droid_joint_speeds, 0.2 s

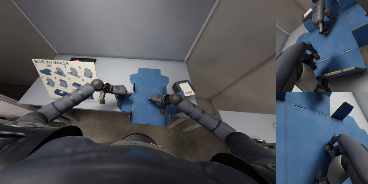R joints 26 37 -60 104 44 -49 -7, 425 -66 0, 0 0 -100, 50 87 0, 31, tips 14 15 107, 16 78 107, 6 43 75, -10 40 66, -21 40 60. L joints 12 50 -36 109 78 -50 -45, 416 162 57, 6 -15 -99, -33 93 -17, 31, tips 15 -15 107, 16 -78 107, 6 -43 74, -10 -40 66, -21 -39 60. Torso joints 754. Base. Camera 115 12 670, 51 8 -86, 16 -99 0

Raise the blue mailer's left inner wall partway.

[0.00, 0.00, 0.00, 0.00, 0.00, 0.00, 0.00, 0.68, 0.000, 0.000, 0.000, 0.000, 0.000, 0.000, 0.000, 0.000, 0.000, 0.000, 0.000, 0.000, 0.000, 0.000, 0.000, 0.65, -0.38, -0.40, 0.31, -0.96, -0.89, 1.20, 0.68, 0.000, 0.000, 0.000, 0.000, 0.000, 0.000, 0.000, 0.000, 0.000, 0.000, 0.000, 0.000, 0.000, 0.000, 0.000, 0.000, 0.000, 0.000, 0.00]
